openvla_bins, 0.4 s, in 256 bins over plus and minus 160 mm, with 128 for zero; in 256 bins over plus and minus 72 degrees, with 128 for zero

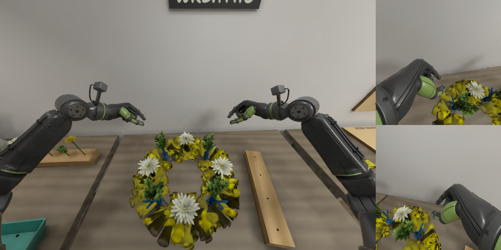R 186 -27 530, -71 52 48, -3 -70 71, 10, tips 15 29 125, 15 65 125, 7 44 74, -10 40 66, -21 39 60. L -196 -19 535, 70 53 47, 8 60 -79, 11, tips 15 -29 124, 15 -65 125, 7 -44 74, -10 -40 66, -22 -39 59. Base. Camera 544, 0 -75 -66

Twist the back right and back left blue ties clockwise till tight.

117 152 136 161 95 106 28 128 128 128 128 128 128 128 128 128 128 128 128 128 128 128 143 163 142 87 107 114 28 128 128 128 128 128 128 128 128 128 128 128 128 128 128 128 128 128 128
